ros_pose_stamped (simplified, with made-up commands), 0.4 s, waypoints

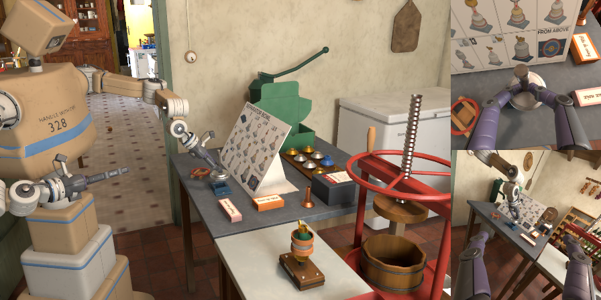R 358 -234 1061, 55 83 -9, 78 -47 41, 126, tips 0 -74 146, 0 74 147. L 581 174 909, 58 27 -77, 41 -91 -1, 4, tips 0 11 145, 0 -10 146. Base. Camera 846 -1131 1492, -17 92 -36, 99 17 -3
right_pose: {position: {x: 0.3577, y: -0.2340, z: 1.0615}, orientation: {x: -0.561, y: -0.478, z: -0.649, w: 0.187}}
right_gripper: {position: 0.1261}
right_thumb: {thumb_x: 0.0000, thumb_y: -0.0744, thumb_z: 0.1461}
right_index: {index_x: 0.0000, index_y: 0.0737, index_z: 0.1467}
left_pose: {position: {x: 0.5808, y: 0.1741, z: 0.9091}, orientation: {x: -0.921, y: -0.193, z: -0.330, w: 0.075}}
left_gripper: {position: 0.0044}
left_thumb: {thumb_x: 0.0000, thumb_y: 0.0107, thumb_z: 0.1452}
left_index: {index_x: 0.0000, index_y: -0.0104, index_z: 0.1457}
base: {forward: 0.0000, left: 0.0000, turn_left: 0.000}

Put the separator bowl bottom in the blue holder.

right_pose: {position: {x: 0.3575, y: -0.2342, z: 1.0615}, orientation: {x: -0.561, y: -0.479, z: -0.649, w: 0.187}}
right_index: {index_x: 0.0000, index_y: 0.0736, index_z: 0.1468}
left_pose: {position: {x: 0.5818, y: 0.1720, z: 0.9054}, orientation: {x: -0.902, y: -0.268, z: -0.323, w: 0.105}}
left_gripper: {position: 0.0000}
left_thumb: {thumb_x: 0.0000, thumb_y: -0.0188, thumb_z: 0.1271}
left_index: {index_x: 0.0000, index_y: 0.0294, index_z: 0.1171}
base: {forward: 0.0001, left: 0.0001, turn_left: 0.000}
